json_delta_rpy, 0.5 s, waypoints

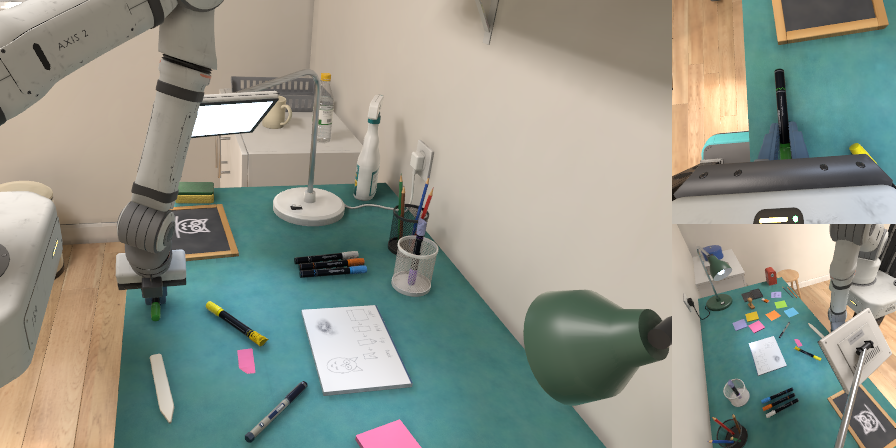R 295 248 17, 0 43 -90, 100 0 0, 14. Camera 335 -633 647, 28 84 -47, 96 -27 9

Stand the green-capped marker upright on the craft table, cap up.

{"arm": {"position": {"x": 35.8, "y": -14.3, "z": 90.2}, "rotation": {"roll": -1.4, "pitch": -5.0, "yaw": 4.6}, "grip": 0.00}}
